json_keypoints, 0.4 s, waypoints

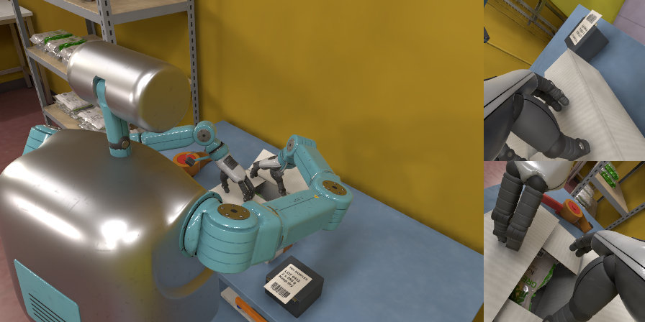R 579 -41 912, 1 -1 -100, 28 96 0, 96, tips 15 -27 115, 21 119 116, 4 120 117. L 491 24 913, 17 -3 -99, 4 100 -2, 61, tips 17 -9 124, 21 -84 126, 4 -85 126. Base. Camera -338 -513 1707, 70 44 -56, 54 -84 2
{"right": {"points": [578.0, -40.0, 1032.3, 562.4, -96.2, 912.5, 595.3, 15.0, 912.1], "thumb": [14.8, -26.9, 114.5], "index": [21.0, 119.3, 115.8], "middle": [3.9, 120.0, 116.8]}, "left": {"points": [471.2, 27.5, 1030.9, 493.2, 64.2, 911.7, 489.7, -16.4, 913.5], "thumb": [17.1, -8.9, 124.5], "index": [20.9, -84.2, 125.6], "middle": [3.7, -84.9, 125.5]}, "base": [0.0, 0.0, 0.000]}

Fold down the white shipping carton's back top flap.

{"right": {"points": [596.0, -55.6, 1092.3, 565.0, -104.3, 972.2, 627.5, -6.5, 972.4], "thumb": [15.5, -18.2, 120.0], "index": [21.0, 105.6, 124.2], "middle": [3.9, 106.9, 125.0]}, "left": {"points": [471.3, 28.8, 1026.1, 493.5, 64.5, 906.8, 489.7, -15.2, 909.0], "thumb": [13.0, -9.9, 124.5], "index": [20.9, -84.0, 125.6], "middle": [3.1, -84.4, 125.5]}, "base": [0.1, 0.0, 0.000]}
